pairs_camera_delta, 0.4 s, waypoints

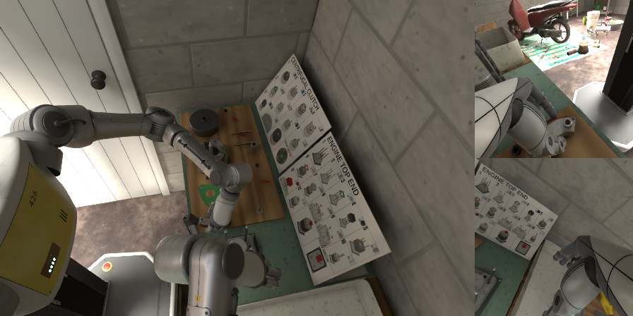R 15 263 667, -2 58 82, 100 -4 6, 104, tips 9 -10 133, 25 112 135, 7 113 135, -11 113 131. L -105 227 1069, -41 40 82, 7 -88 47, 21, tips 14 -25 134, 17 -77 135, 7 -47 80, -11 -44 71. Base. Camera 1041, 2 -57 -82

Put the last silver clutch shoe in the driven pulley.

R: position x=+0 y=+0 z=+0 | L: position x=+0 y=+3 z=+3 rotation rx=+0.0 ry=+0.1 rz=-0.1 grip=-3 thumb thumb_x=+0 thumb_y=-3 thumb_z=+0 index index_x=-1 index_y=+3 index_z=+0 middle middle_x=+0 middle_y=+0 middle_z=+0 ring ring_x=+0 ring_y=+0 ring_z=+0 | base forward=+0 left=+0 turn_left=+0.0
